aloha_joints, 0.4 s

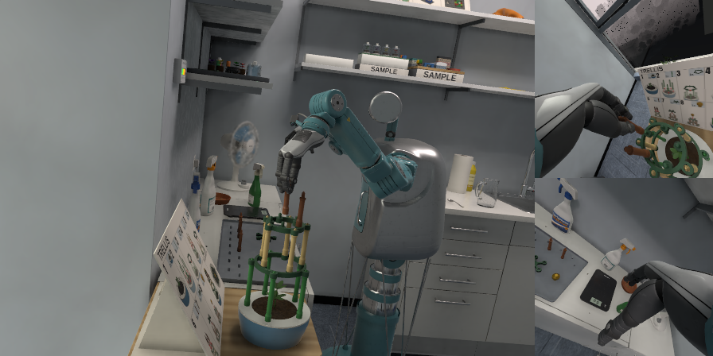R joints 86 66 -36 132 81 -107 55, 411 -290 347, 0 0 -100, 100 0 0, 96, tips 15 -12 123, 21 106 124, 4 106 125. L joints 102 74 -45 60 40 -99 28, 430 723 388, 2 0 -100, -48 -88 -1, 4, tips 14 -37 125, 21 -57 125, 5 -55 124. Torso joints 284. Base. Camera 420 1710 607, 6 -98 -20, -99 -8 12
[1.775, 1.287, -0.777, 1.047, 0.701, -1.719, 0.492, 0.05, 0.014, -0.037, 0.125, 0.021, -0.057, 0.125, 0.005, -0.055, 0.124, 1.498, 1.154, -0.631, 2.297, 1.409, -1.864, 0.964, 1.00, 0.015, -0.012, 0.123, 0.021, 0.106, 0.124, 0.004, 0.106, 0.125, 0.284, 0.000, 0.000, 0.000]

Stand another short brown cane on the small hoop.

[1.734, 1.307, -0.774, 1.069, 0.726, -1.704, 0.522, 0.00, 0.013, -0.042, 0.124, 0.022, -0.056, 0.124, 0.005, -0.050, 0.121, 1.499, 1.154, -0.632, 2.297, 1.409, -1.865, 0.964, 1.00, 0.015, -0.012, 0.123, 0.021, 0.106, 0.124, 0.004, 0.106, 0.125, 0.284, 0.000, 0.000, 0.000]
